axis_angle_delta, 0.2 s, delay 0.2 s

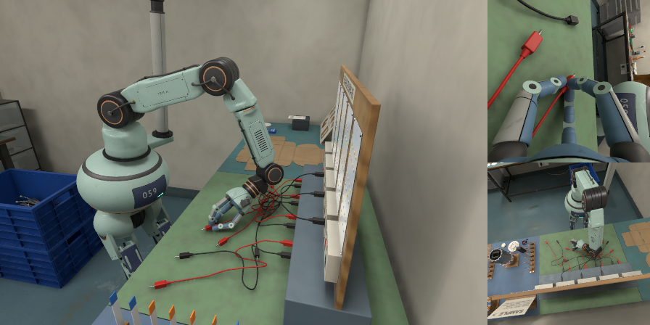R 363 0 21, -37 -77 -52, -89 13 44, 6, tips 0 -12 147, 6 4 143, -12 8 147. Base. Camera 860 -543 556, -52 75 -40, 82 57 -1

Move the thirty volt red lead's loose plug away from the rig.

position: 0.0 0.0 -0.4; rotation: 0.64 -0.32 0.70 0.1; gripper: 1.0; thumb: 0.0 -0.3 0.0; index: 0.2 0.1 0.0; middle: -0.3 0.2 0.0
